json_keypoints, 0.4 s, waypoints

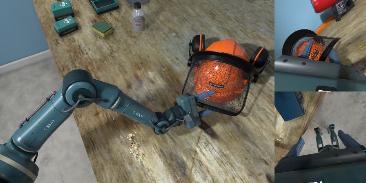R 415 22 312, 0 0 -100, 0 -100 0, 110. L 568 660 105, 72 69 1, 39 -39 -83, 48. Camera 555 93 827, -27 57 -78, 93 35 -8
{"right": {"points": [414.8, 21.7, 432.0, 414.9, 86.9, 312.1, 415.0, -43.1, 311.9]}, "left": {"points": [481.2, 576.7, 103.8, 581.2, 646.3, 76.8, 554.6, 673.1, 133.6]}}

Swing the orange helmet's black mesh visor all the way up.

{"right": {"points": [415.7, 23.1, 431.7, 415.6, 88.1, 311.7, 415.8, -41.9, 311.7]}, "left": {"points": [479.4, 592.9, 159.3, 578.0, 650.7, 112.3, 555.9, 689.5, 150.9]}}
